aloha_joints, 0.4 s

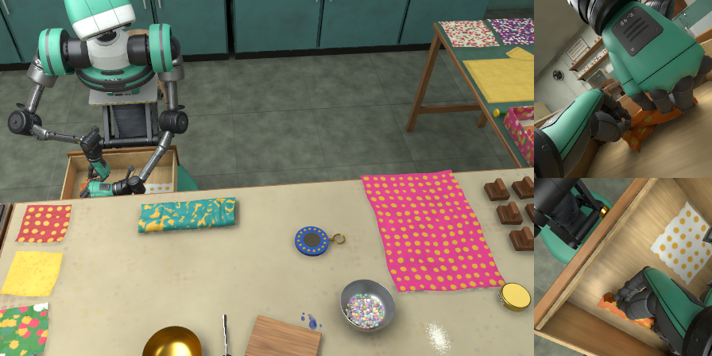R joints 44 33 -61 113 46 -104 -26, 362 -127 759, 0 -66 -75, 0 75 -66, 0, tips 14 42 123, 23 50 126, 4 50 125, -13 47 121, -27 49 109. L joints 34 2 -31 65 94 -64 -89, 475 -132 760, -1 -67 -75, 1 75 -67, 0, tips 18 -43 123, 23 -54 126, 4 -47 123, -13 -47 121, -28 -50 110. Torso joints 225. Base. Camera 1759 421 2270, -66 8 -75, 10 99 1
[0.585, 0.035, -0.539, 1.135, 1.634, -1.109, -1.547, 0.00, 0.018, -0.043, 0.123, 0.023, -0.054, 0.126, 0.004, -0.047, 0.123, -0.013, -0.047, 0.121, -0.028, -0.050, 0.110, 0.770, 0.579, -1.060, 1.968, 0.795, -1.815, -0.462, 0.00, 0.014, 0.042, 0.123, 0.023, 0.050, 0.126, 0.004, 0.050, 0.125, -0.013, 0.047, 0.121, -0.027, 0.049, 0.109, 0.225, 0.000, 0.000, 0.000]

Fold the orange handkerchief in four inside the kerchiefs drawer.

[0.580, 0.073, -0.543, 1.149, 1.613, -1.120, -1.528, 0.00, 0.019, -0.068, 0.110, 0.019, -0.034, 0.117, 0.005, -0.043, 0.121, -0.013, -0.047, 0.121, -0.028, -0.050, 0.110, 0.752, 0.545, -1.069, 1.935, 0.779, -1.762, -0.460, 0.00, 0.018, 0.070, 0.109, 0.019, 0.033, 0.117, 0.005, 0.042, 0.121, -0.013, 0.047, 0.121, -0.027, 0.049, 0.109, 0.225, 0.000, 0.000, 0.000]
